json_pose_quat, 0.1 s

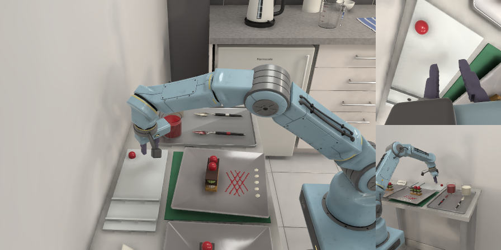R 695 -73 67, 12 -15 -98, -76 -65 1, 32. Camera 507 718 728, 6 -81 -58, -100 -6 -2
{"arm": {"position": [0.695, -0.073, 0.067], "rotation": [0.046, 0.903, -0.418, 0.086], "gripper": 0.032}}

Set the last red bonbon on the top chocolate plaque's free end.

{"arm": {"position": [0.738, -0.090, 0.053], "rotation": [0.039, 0.915, -0.391, 0.087]}}
